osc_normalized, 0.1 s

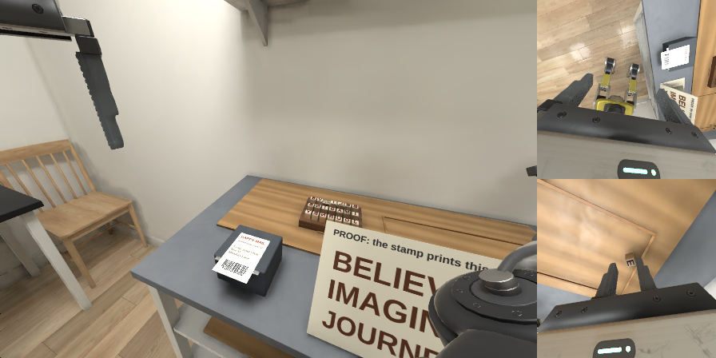R -22 -780 81, 1 0 -100, -43 -90 0, 32. L 341 5 356, 0 0 -100, 0 -100 0, 110. Base. Camera 112 -57 396, 71 -56 -43, -62 -78 0

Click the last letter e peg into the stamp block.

[-0.008, -0.001, -0.015, 0.005, 0.001, 0.011, 0.42, 0.000, 0.000, 0.000, 0.000, 0.000, 0.000, -1.00, 0.000, 0.000, 0.000]
